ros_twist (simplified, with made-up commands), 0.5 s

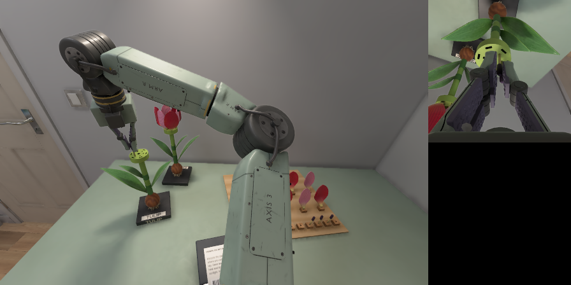R 577 363 338, 22 14 -97, -57 82 -1, 7. Base. Head 14 31. Camera 243 22 591, 83 21 -52, 24 -97 0

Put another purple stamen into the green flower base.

twist: {linear: {x: 0.003, y: 0.000, z: -0.011}, angular: {x: 0.00, y: 0.00, z: 0.00}}
gripper: {position: 0.007}
cmd_vel: {linear: {x: 0.000, y: 0.000}, angular: {z: 0.000}}
head: {pan: 0.00, tilt: 0.00}
